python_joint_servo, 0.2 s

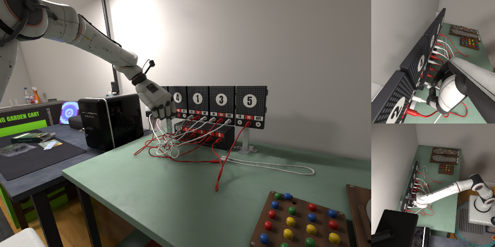R joints -25 26 80 -59 87 113, 715 158 899, 40 18 -90, -5 -97 -22, 0, tips 25 52 155, 26 78 157, 9 63 90, -14 61 81, -31 59 73. Torso joints 328. Base. Camera 131 -386 1097, 77 58 -28, 59 -81 -6
arm.servo_j([-0.445, 0.448, 1.388, -1.033, 1.517, 1.964])
arm.gripper.move(0.000)
arm.move_thumb(0.025, 0.052, 0.155)
arm.move_index(0.026, 0.078, 0.157)
arm.move_middle(0.009, 0.063, 0.090)
arm.move_ring(-0.014, 0.061, 0.081)
arm.move_little(-0.031, 0.059, 0.073)
torso.move(0.328)
base.move(0.000, 0.000, 0.000)

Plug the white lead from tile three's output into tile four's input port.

arm.servo_j([-0.447, 0.454, 1.389, -1.041, 1.498, 1.987])
arm.move_thumb(0.025, 0.056, 0.153)
arm.move_index(0.027, 0.074, 0.155)
arm.move_middle(0.009, 0.063, 0.091)
arm.move_ring(-0.014, 0.060, 0.081)
arm.move_little(-0.030, 0.059, 0.073)
